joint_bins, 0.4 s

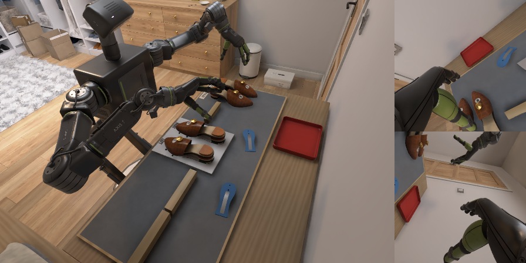R joints 86 53 -63 124 61 -38 -24, 501 -61 323, 89 21 -40, -11 96 27, 96, tips 15 -12 123, 21 106 124, 4 106 125, -13 107 122, -28 104 102. L joints 86 75 -46 118 83 -97 38, 413 344 268, 0 0 -100, -100 0 0, 96, tips 15 12 123, 21 -106 124, 4 -106 125, -13 -107 122, -28 -104 102. Torso joints 328. Base. Camera 758 -614 775, -37 62 -69, 88 47 -5

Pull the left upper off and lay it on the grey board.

118 144 136 144 191 73 149 255 128 128 128 128 128 128 128 128 128 128 128 128 128 128 128 128 128 128 128 128 128 128 255 128 128 128 128 128 128 128 128 128 128 128 128 128 128 128 128 128 128 128
